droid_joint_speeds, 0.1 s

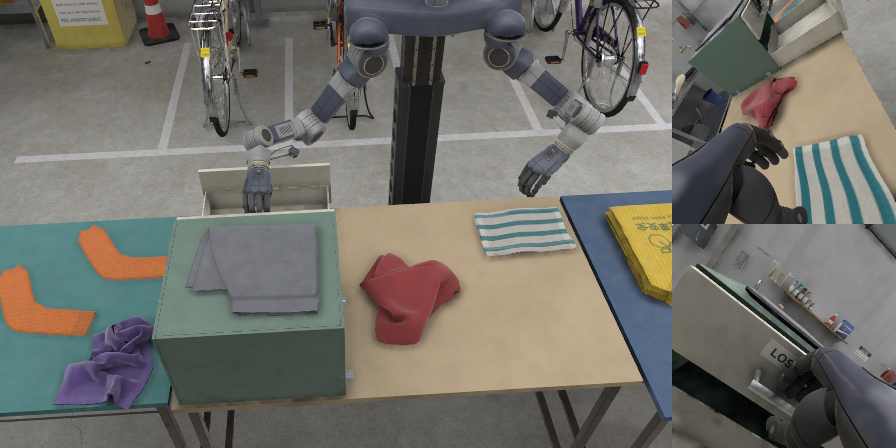R joints 75 45 -38 78 68 -55 -39, 555 -538 1028, 53 0 -85, 85 0 53, 30, tips 15 25 124, 21 70 125, 4 69 125, -12 70 122, -28 72 109. L joints 63 58 -62 94 86 -92 -47, 457 244 1002, -1 0 -100, -35 94 0, 60, tips 15 -10 125, 21 -84 126, 4 -84 125, -12 -86 122, -28 -87 109. Torso joints 615. Base. Camera 1739 -399 2181, -70 3 -71, 7 100 -2

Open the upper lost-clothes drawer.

[-0.06, 0.01, -0.01, -0.10, 0.01, 0.06, -0.06, 0.68, 0.000, 0.000, 0.000, 0.000, 0.000, 0.000, 0.000, -0.009, 0.003, 0.000, 0.000, 0.000, 0.000, 0.000, 0.000, -0.01, 0.00, 0.00, -0.02, 0.00, 0.00, 0.00, 0.38, 0.000, 0.000, 0.000, 0.000, 0.000, 0.000, 0.000, 0.000, 0.000, 0.000, 0.000, 0.000, 0.000, 0.000, 0.000, 0.000, 0.000, 0.000, 0.00]
